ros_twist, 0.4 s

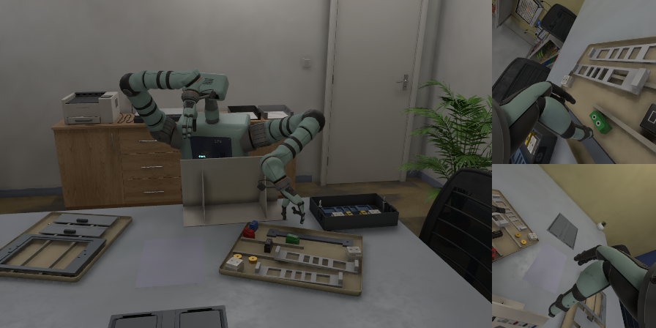R 487 4 383, 0 0 -100, 100 0 0, 81, tips 13 -10 103, 18 89 104, 3 90 105. L 577 386 104, -1 0 -100, -40 -92 1, 35, tips 13 -6 105, 13 -72 105, 5 -36 62. Base. Camera 1909 396 742, -94 -13 -31, -13 99 0

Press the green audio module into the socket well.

right_twist: {linear: {x: -0.001, y: 0.000, z: 0.000}, angular: {x: 0.00, y: 0.00, z: 0.00}}
right_gripper: {position: 0.081}
right_thumb: {thumb_x: 0.000, thumb_y: 0.000, thumb_z: 0.000}
right_index: {index_x: 0.000, index_y: 0.000, index_z: 0.000}
right_middle: {middle_x: 0.000, middle_y: 0.000, middle_z: 0.000}
left_twist: {linear: {x: 0.000, y: 0.002, z: -0.042}, angular: {x: 0.00, y: 0.00, z: 0.00}}
left_gripper: {position: 0.035}
left_thumb: {thumb_x: 0.000, thumb_y: 0.000, thumb_z: 0.000}
left_index: {index_x: 0.000, index_y: 0.000, index_z: 0.000}
left_middle: {middle_x: 0.000, middle_y: 0.000, middle_z: 0.000}
cmd_vel: {linear: {x: 0.000, y: 0.000}, angular: {z: 0.000}}
